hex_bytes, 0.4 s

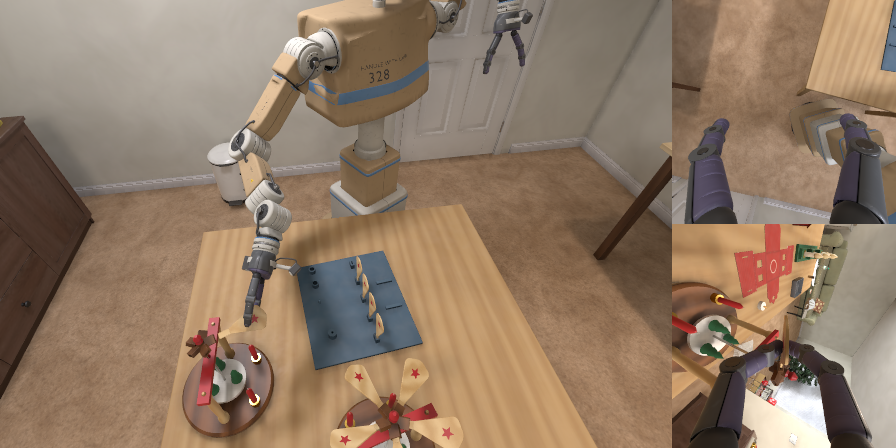R -207 665 373, -17 41 -89, 11 -89 -43, 0, tips 0 -7 145, 0 7 146. L 524 461 1143, 11 94 -33, -91 -3 -41, 126, tips 0 75 146, 0 -74 147. Base. Camera 920, -2 71 70, 100 3 0

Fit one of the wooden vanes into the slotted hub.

7AE80B8357E782080DFEC800800800800800800800800800800800800000800800800800800800800800800
